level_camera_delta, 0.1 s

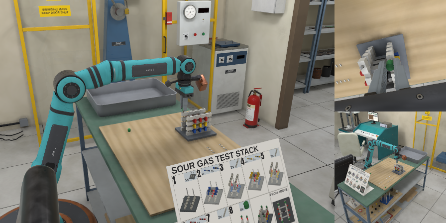R 88 601 1470, 0 100 0, -42 0 91, 14. Base. Camera 758, 0 39 92, 100 -1 0

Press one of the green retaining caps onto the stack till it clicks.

R500506500500500500486 B500500500
